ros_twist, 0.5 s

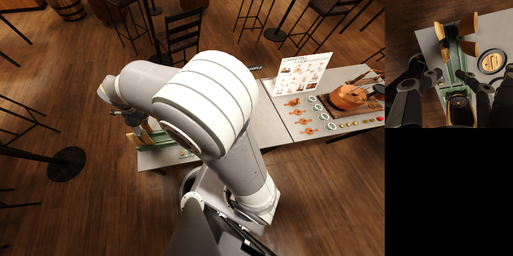R 133 550 299, 1 0 -100, 91 41 1, 29, tips 0 -27 176, 30 124 157, 0 25 178, -30 125 157. Base. Camera -7 186 917, 37 20 -91, 47 -88 0

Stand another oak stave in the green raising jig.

twist: {linear: {x: -0.047, y: 0.042, z: -0.077}, angular: {x: 0.00, y: 0.00, z: 0.44}}
gripper: {position: 0.020}
thumb: {thumb_x: 0.000, thumb_y: 0.010, thumb_z: 0.000}
index: {index_x: 0.000, index_y: 0.000, index_z: 0.000}
middle: {middle_x: 0.000, middle_y: -0.008, middle_z: 0.000}
ring: {ring_x: 0.000, ring_y: 0.000, ring_z: 0.000}
cmd_vel: {linear: {x: 0.000, y: 0.000}, angular: {z: 0.000}}
